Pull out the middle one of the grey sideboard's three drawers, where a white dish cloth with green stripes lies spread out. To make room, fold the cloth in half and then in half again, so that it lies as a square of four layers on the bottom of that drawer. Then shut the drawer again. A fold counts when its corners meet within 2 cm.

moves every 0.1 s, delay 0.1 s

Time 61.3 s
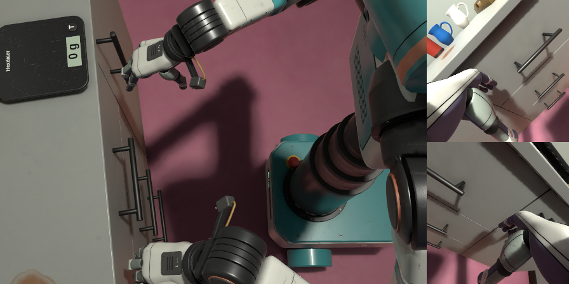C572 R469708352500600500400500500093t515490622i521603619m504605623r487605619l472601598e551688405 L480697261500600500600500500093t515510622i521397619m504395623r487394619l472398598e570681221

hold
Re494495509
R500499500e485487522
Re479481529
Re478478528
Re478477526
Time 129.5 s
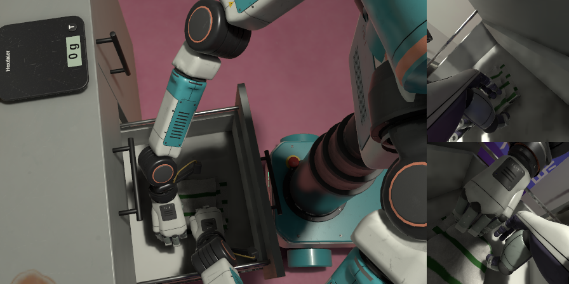C572 R477772287499600500519500402040t515520622i521575623m504575623r488575620l473577607e501674366 L500775284500600490514490402040t515480622i521425623m504425623r487425619l472423607e522665214

R493485519501517497500 L505475499499492502500
R495486519501518498500 L503474498499491502500
R497487519501518498500 L501474498499490501500
R498488518500517498500 L499474498499490500500
R500490517501516498500 L499475497500490500500
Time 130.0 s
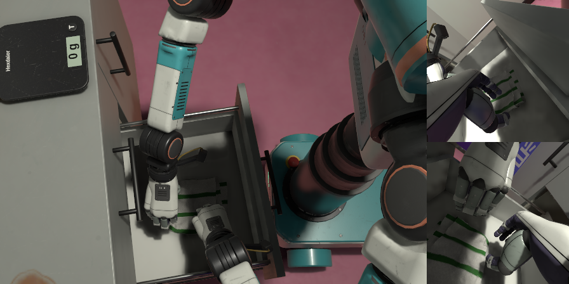C572 R474764297502600501489501401040t515520622i521575623m504575623r488575620l473577607e494665381 L502761283498599489529490405040t515480622i521425623m504425623r487425619l472423607e536663205

R500492516501516499500 L499476497500489500500
R498494515501516500500 L498478496500489499500
R498494515502516500500 L497479496500489499500
R498495515502516500500 L498480496500489499500
R498495515502515500500 L499481496500489499500
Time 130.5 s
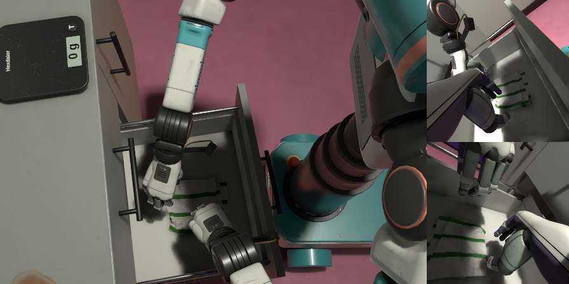C572 R474760306504600502460503408040t515520622i521575623m504575623r488575620l473577607e504671395 L501748281501599488548489413040t515480622i521425623m504425623r487425619l472423607e543659201

R500496515502515500500 L499482496500489499500
R500496514502515500500e517507511 L500482496500489499500
R500496515502516499500e516506510 L500482496500489498500
R499495514501516500500e516507509 L500483496500488498500
R500496515501515500500 L500483496500488499500
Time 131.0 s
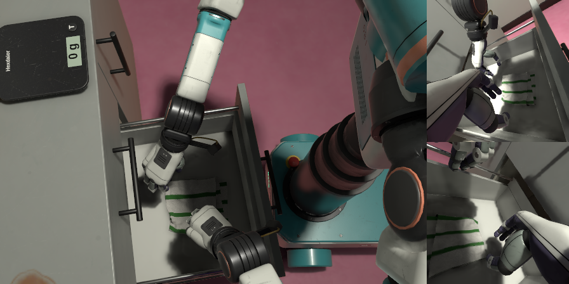C572 R473757314506600504435507424040t515520622i521575623m504575623r488575620l473577607e514676401 L500738279506599489565488425040t515480622i521425623m504425623r487425619l472423607e547656198

R500496515502515500500 L500483496500489499500
R500496514502515500500 L499483496500489499500
R500497513501514500500 L500484496500490499500
R500497508501508500500 L501490498500494499500
hold
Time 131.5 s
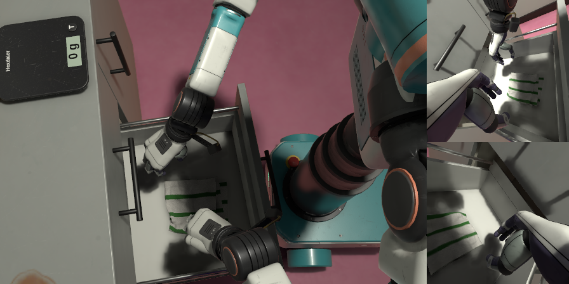C572 R473756322507600504416508446040t515520622i521575623m504575623r488575620l473577607e522679405 L500729276510599491580486441040t515480622i521425623m504425623r487425619l472423607e550653195

R500500500 L500500500
L500500500500500500500
R500502499500502500500t500499500i500501500m500501500r500502500l500501500 L500499501
R499510494501508498500t500495500i500505500m500505500r500505500l500504499
R498519489501514495500t500492500i500508500m500508500r500508500l500507498
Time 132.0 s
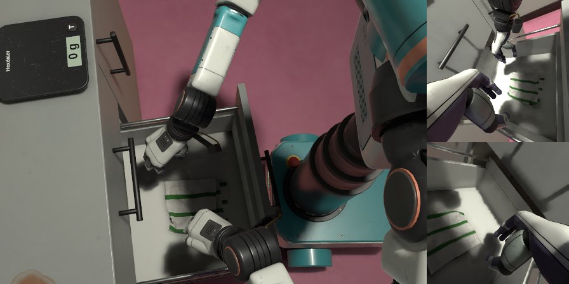C572 R473756322508600504414509449040t515520622i521575623m504575623r488576620l473578607e523680405 L500728276511599492581486443040t515480622i521425623m504425623r487425619l472423607e550653195

R498522487502516495500t500490500i500510500m500510500r500510500l500508498
R498523487502517495500t500489500i500510499m500510500r500511500l500508498
R498523486502517495500l500507498 L500500499
R498523487502517495500
R498523489502515496500e500506469 L500500500
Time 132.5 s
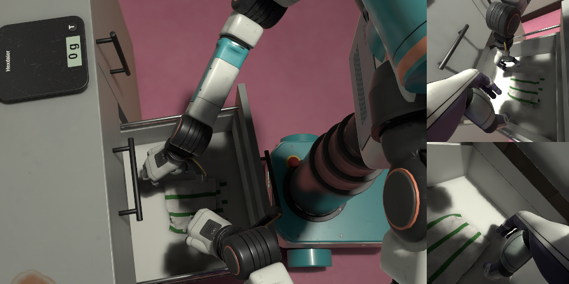C572 R472767316519598504405519476067t515506622i521589623m504589623r488590620l473589604e525687388 L500728276511599492581486443040t515480622i521425623m504425623r487425619l472423607e550652195

R499523492501512497500
R500521495
R502517498500502500500
R504512500
R505508501
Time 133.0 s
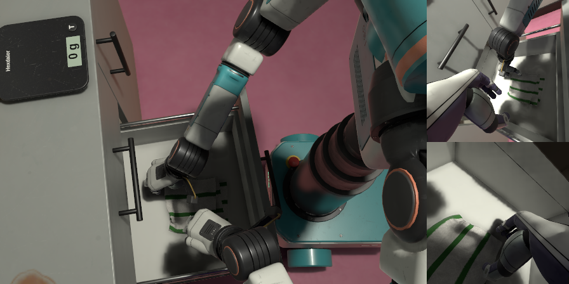C572 R472779312524597501403524494069t515505622i521590623m504590623r488591620l472591604e526690375 L500728276511599492581486442040t515480622i521425623m504425623r487425619l472423607e550652195

R507504501500501500500
R508501500500503500500
R508499500500504500500
R508499500500505500500
R508500500500505500500
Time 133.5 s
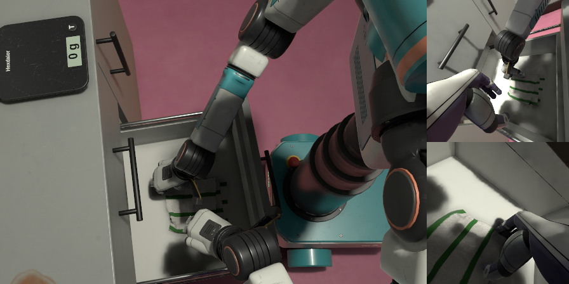C572 R476782312524597500403524498069t515505622i521590623m504590623r488591620l472591604e528691375 L500728276511599492581486443040t515480622i521425623m504425623r487425619l472423607e550652195

R507500500500505500500
R504499500
R502499500500501500500
hold
hold
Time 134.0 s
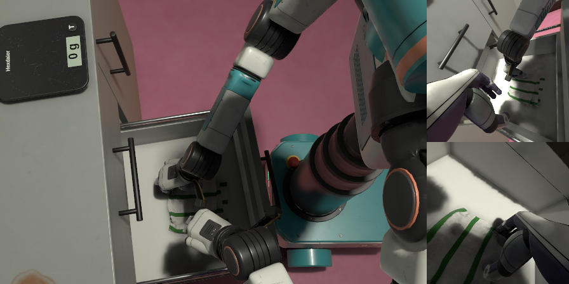C572 R479781312524597499403524504069t515505622i521590623m504590623r488591620l472591604e531692375 L500728276511599492581486443040t515480622i521425623m504425623r487425619l472423607e550652195

R500489500t500502500i500498500m500498500r500499500l500498501
R501479501t500505500i500495500m500495500r500496500l500495502e497498512
R507477503502497497500t500508500i500492500m500491500r500492500l500493502
R513480505504494494500t500510500i500490500m500490500r500490500l500491502
R519488507505491492500t500508500i500493500m500489500r500489500l500490502
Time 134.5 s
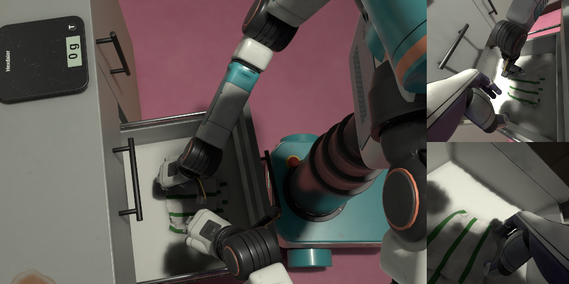C572 R481774313527596501404527502056t515511622i521583623m504583623r488585620l472585606e530691379 L500728276511599492581486443040t515480622i521425623m504425623r487425619l472423607e550652195

R522496508506489491500t500506500i500494500m500495500r500490500
R523500510507489490500t500505500i500495500m500495500r500495500l500496501
R523500510507489490500t500500501i500499500m500499500r500497500
R524500510507489490500t501505499i500494500m500495499
R524501509506489490500t500497500i500499500m500499500
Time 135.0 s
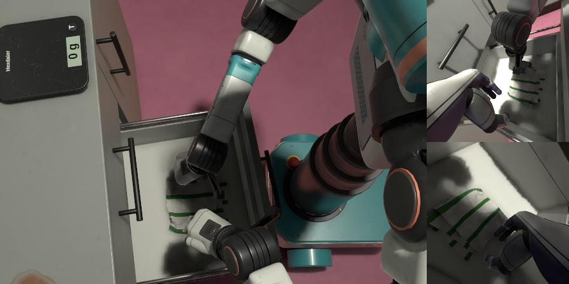C572 R494772318541589519411544487040t515519623i521575623m504574623r488574620l472576607e530690383 L500728276511599492581486442040t515480622i521425623m504425623r487425619l472423607e550653195

R521506507505491492500t500500499i500499500
R516512505504494494500t500503500i500499500m500501500
R510515502502497497500t500503500i500500501
R505515501501499499500i500501500e499500494
R502510500i500501500
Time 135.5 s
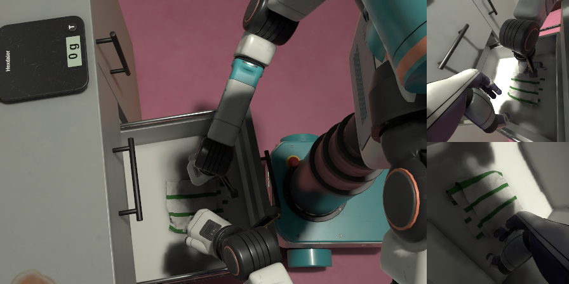C572 R503777322548582531418554481036t515522622i521573624m504573623r488573620l472576607e530691382 L500728276511599492581486443040t515480622i521425623m504425623r487425619l472423607e550653195

hold
hold
hold
hold
hold
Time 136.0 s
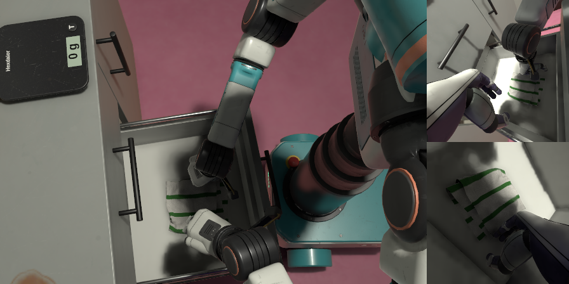C572 R503778322548582531418554481036t515522622i521573623m504573623r488573620l472576607e530690381 L500728276511599492581486442040t515480622i521425623m504425623r487425619l472423607e550652195

R500499501
hold
hold
hold
R500502497
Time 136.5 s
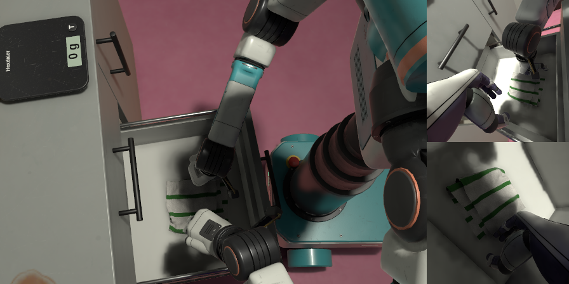C572 R503778322548582531418554481036t515522622i521573623m504573623r488573620l472576607e530690382 L500728276511599492581486443040t515480622i521425623m504425623r487425619l472423607e550652195

R500505495
R500506497
R500506500
hold
R501501499
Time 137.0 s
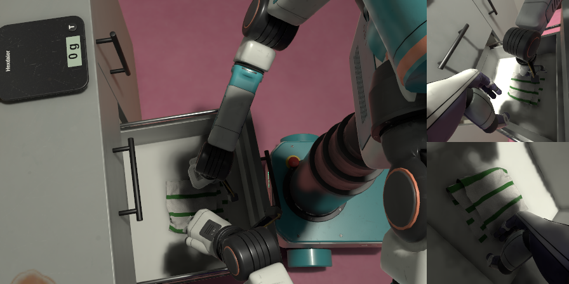C572 R503781321548582531418554481036t515522622i521572623m504573623r488573620l472576607e530691379 L500728276511599492581486443040t515480622i521425623m504425623r487425619l472423607e550652195

R504501499
R507500498
R508500497
R508500497
Ri500502499
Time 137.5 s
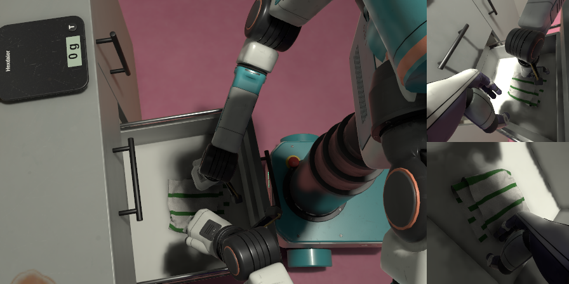C572 R505781320547582531418554481035t515522622i521572623m504573623r488573620l472576607e531691379 L500728276511599492581486443040t515480622i521425623m504425623r487425619l472423607e550652195

R502500500
hold
R501499500
Ri501502501
R500500500i501501501
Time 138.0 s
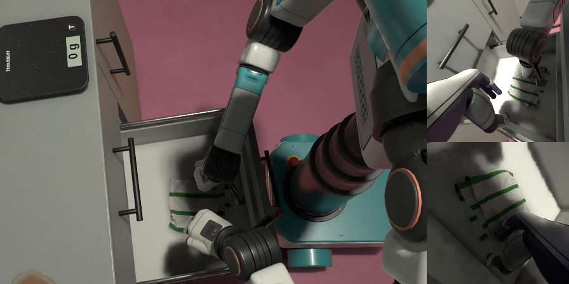C572 R506781319547582531418554481036t515522622i521574622m504573623r488573620l472576607e532691379 L501728276511599492581486443040t515480622i521425623m504425623r487425619l472423607e550652195

R499496501i500500501
R499488500
R491484498499502501500i500499500
R477488494496507504500
R466494491495511506500
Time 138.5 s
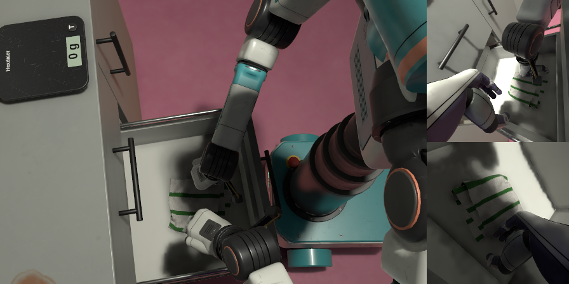C572 R503776319547584529417553482036t515522622i521573623m504573623r488573620l472576607e531691380 L500728276511599492581486443040t515480622i521425623m504425623r487425619l472423607e550653195

R462498489494512507500
R464501490495511507500e490498489
R472506493496509506500e491498489
R482511495497506504500
R492513498498503502500
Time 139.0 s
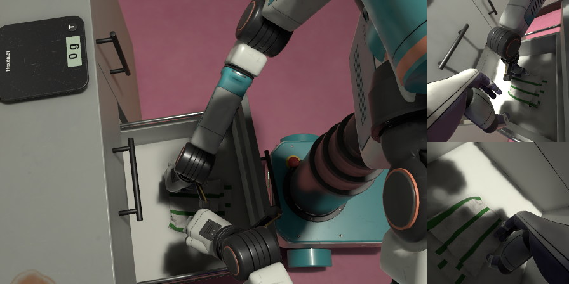C572 R485778313541590512409542495036t515522622i521573623m504573623r488573620l472576607e526690376 L500728276511599492581486443040t515480622i521425623m504425623r487425619l472423607e550652195

R498511499
R500507500
R499503501
R497501503500499500500i500502500
R492501505501497500500i500504500
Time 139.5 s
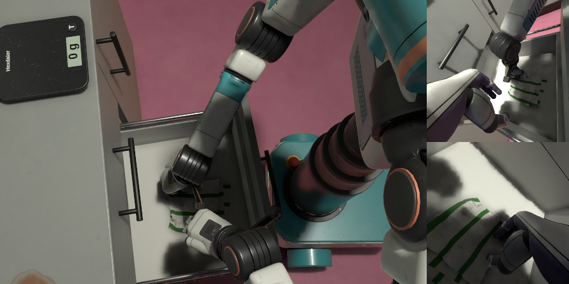C572 R483781313540591510409541496034t515522622i521570623m504573623r488573620l472576607e526690372 L500728276511599492581486443040t515480622i521425623m504425623r487425619l472423607e550652195

R487501507501495500500
R484500508500493500500i500506500
R481500510500493500500
R480500510500493500500i500507501
R480500510500493500500
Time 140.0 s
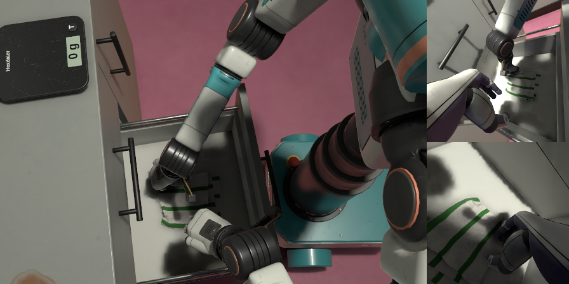C572 R475781317539591514410541486035t515522622i521571622m504573623r488573620l472576607e522688373 L500728276511599492581486442040t515480622i521425623m504425623r487425619l472423607e550652195

R482501509500493500500i500506501 L500500500
R485501508501494500500
R490501506501496500500i500506500
hold
R499501502i500507500
